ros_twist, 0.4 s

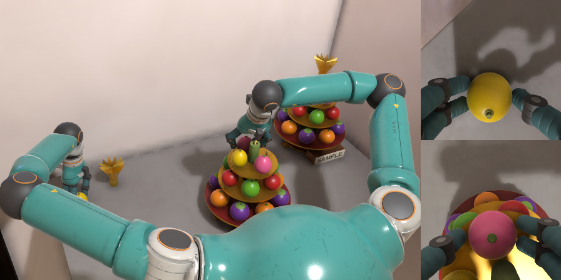R 488 -66 222, 39 -1 -92, -4 -100 0, 48, tips 0 -33 146, 12 33 147, -12 32 147. L 566 404 30, 0 0 -100, 85 -53 0, 38, tips 0 28 146, 12 -28 146, -12 -27 147. Base. Camera -392 331 967, 75 -25 -61, -27 -96 6

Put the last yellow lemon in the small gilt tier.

right_twist: {linear: {x: 0.000, y: 0.000, z: 0.072}, angular: {x: 0.00, y: 0.00, z: 0.00}}
right_gripper: {position: 0.052}
right_thumb: {thumb_x: 0.000, thumb_y: 0.000, thumb_z: 0.000}
right_index: {index_x: 0.000, index_y: 0.000, index_z: 0.000}
right_middle: {middle_x: 0.000, middle_y: 0.000, middle_z: 0.000}
left_twist: {linear: {x: -0.003, y: -0.021, z: 0.073}, angular: {x: 0.00, y: 0.00, z: 0.04}}
left_gripper: {position: 0.020}
left_thumb: {thumb_x: 0.000, thumb_y: -0.053, thumb_z: -0.021}
left_index: {index_x: 0.000, index_y: 0.037, index_z: -0.010}
left_middle: {middle_x: 0.000, middle_y: 0.040, middle_z: -0.013}
cmd_vel: {linear: {x: 0.000, y: 0.000}, angular: {z: 0.000}}
